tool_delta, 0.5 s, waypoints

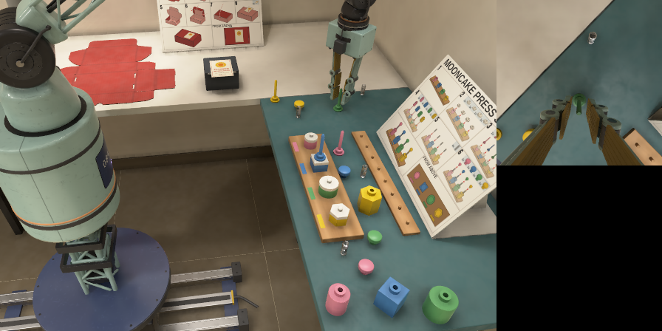R 303 767 1193, 0 100 0, 71 0 -71, 31. Base. Camera 1627, 0 67 74, 100 0 0

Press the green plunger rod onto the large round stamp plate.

R500500500499501500469 B500500500
